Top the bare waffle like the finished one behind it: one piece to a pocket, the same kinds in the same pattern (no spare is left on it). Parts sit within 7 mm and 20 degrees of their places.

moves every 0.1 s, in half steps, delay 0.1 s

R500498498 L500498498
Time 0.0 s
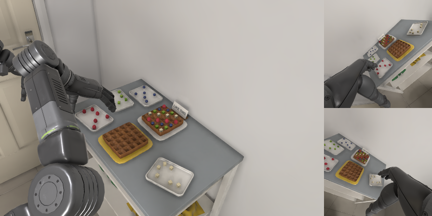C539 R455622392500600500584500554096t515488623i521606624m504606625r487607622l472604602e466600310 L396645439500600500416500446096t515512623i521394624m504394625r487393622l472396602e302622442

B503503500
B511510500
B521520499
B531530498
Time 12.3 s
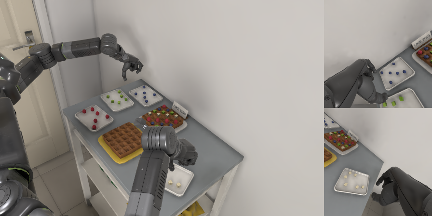C539 R522663379499600500574500567012t515527625i515566626m506544574r490540566l478539560e487638288 L474674522503600502424503436039t515494623i516424608m506456575r491460566l478461560e376643505

L517530509t501491489i501505500e512506497
L517530509t500491495i500504500
L517528509t501490498
L516528507502500500500t500495499i500502499
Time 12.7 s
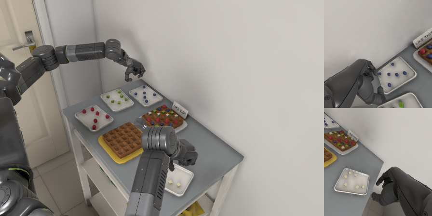C539 R522663379499600500574500567012t515527625i515566626m506544574r490540566l478539560e487638288 L477680524502600502424503436021t516480607i518433608m506456575r491460566l478461560e379645505

L515530509t500495498i501509496m500500498r500500498l501500498
L515530509t500499500i500501500m500500499r499500500l501500500
L517530509t501497500m500500501
L517530509i500500501m500500501r500500501
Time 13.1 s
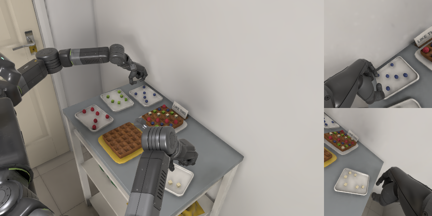C539 R522663379500600500574500567012t515527625i515566626m506544574r490540566l478539560e487638288 L481687526502600503424503436010t517473605i518439606m506457573r490460565l479461559e382648504

L517528509t501492497i501508496m500500498r500500497l500500498
L515528509t500499500i500499500m500499500r500500499l500501500
L515528509m500500501
L517530509t500503502r500500502l500500501
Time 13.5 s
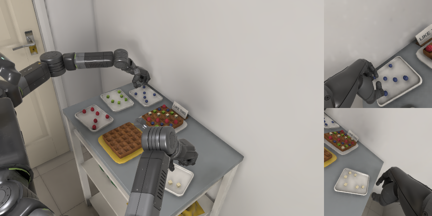C539 R522663379500600500574500567012t515527625i515566626m506544574r490540566l478539560e487638288 L485694528502600503424503436004t518468604i519441605m506457573r490460565l479461558e386651503

L514528507t500501501
L512524507
L506516504
L502508502
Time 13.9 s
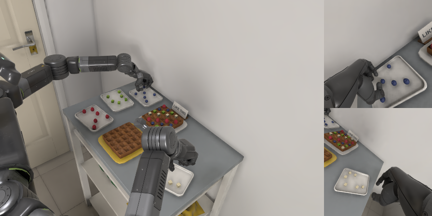C539 R522663379499600500574500567012t515527625i515566626m506544574r490540566l478539560e487638288 L488700530502600503424503436009t518470606i518436607m506457574r490460566l479461560e390654501

hold
hold
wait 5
L496504496
L496510494
